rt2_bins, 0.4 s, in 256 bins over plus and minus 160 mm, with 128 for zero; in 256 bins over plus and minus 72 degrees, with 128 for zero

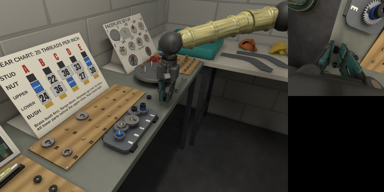R 723 -241 49, 0 1 -100, 98 21 0, 19. Camera 356 402 509, 51 -67 -53, -79 -61 1

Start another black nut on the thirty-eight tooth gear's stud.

0 132 171 166 128 128 192 254
